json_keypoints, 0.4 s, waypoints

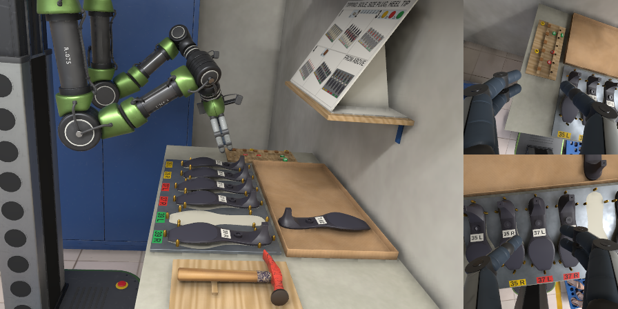R 488 -116 959, 34 -7 -94, -2 -100 7, 57, tips 0 -37 146, 12 36 147, -12 37 147. L 476 239 1039, 57 0 -82, 14 -98 10, 58, tips 0 39 146, 12 -37 147, -12 -37 147. Base. Camera 374 -1227 1321, 12 94 -33, 99 -9 9
{"right": {"points": [447.5, -107.0, 1071.9, 488.9, -77.5, 956.6, 487.0, -154.0, 961.8], "thumb": [0.0, -37.1, 145.9], "index": [11.5, 36.4, 146.7], "middle": [-11.5, 36.9, 146.8]}, "left": {"points": [407.1, 239.4, 1137.1, 481.1, 200.5, 1042.5, 470.0, 277.8, 1034.6], "thumb": [0.0, 38.6, 145.8], "index": [11.5, -37.0, 146.9], "middle": [-11.5, -37.0, 146.6]}, "base": [0.0, 0.0, 0.000]}

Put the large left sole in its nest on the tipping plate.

{"right": {"points": [452.3, -112.9, 1074.4, 493.4, -81.5, 959.2, 491.6, -160.1, 964.0], "thumb": [0.0, -39.6, 145.9], "index": [11.5, 39.1, 146.8], "middle": [-11.5, 38.7, 146.8]}, "left": {"points": [402.7, 235.8, 1139.7, 476.7, 197.0, 1045.1, 465.5, 274.1, 1037.2], "thumb": [0.0, 38.6, 144.9], "index": [11.5, -37.5, 146.9], "middle": [-11.5, -36.5, 146.5]}, "base": [0.2, -0.1, 0.000]}
